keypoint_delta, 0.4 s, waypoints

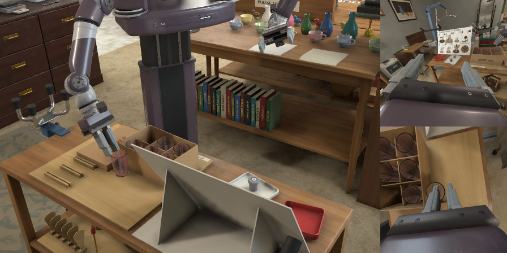R -275 683 1090, 39 87 -30, -61 0 -79, 20. L 277 492 1446, -21 7 -97, -90 37 22, 94. Base. Camera 796, -2 49 87, 100 5 0

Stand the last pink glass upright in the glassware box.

R503518500 L500500500500500500500500500 B500500500
